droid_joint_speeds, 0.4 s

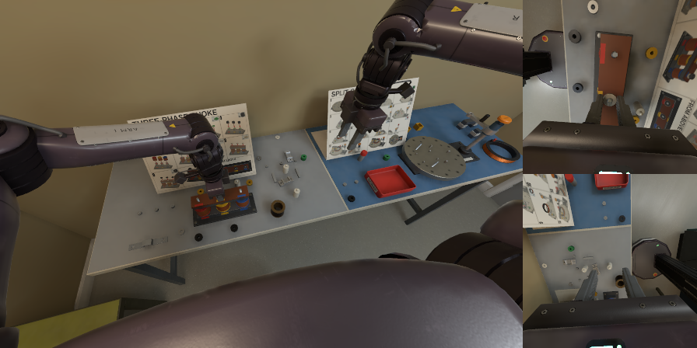R joints 135 61 -132 105 -84 19 37, 454 -354 313, 0 0 -100, -100 0 0, 43. L joints 92 15 -114 88 -67 3 73, 475 43 122, 0 0 -100, 100 0 0, 23. Torso joints 872. Base. Camera 126 -19 712, 55 -14 -82, -24 -97 0

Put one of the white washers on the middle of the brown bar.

[0.00, 0.00, 0.00, 0.00, 0.00, 0.00, 0.00, 0.61, 0.00, 0.00, 0.00, 0.00, 0.00, 0.00, 0.00, 0.65, 0.000, 0.000, 0.000, 0.000]
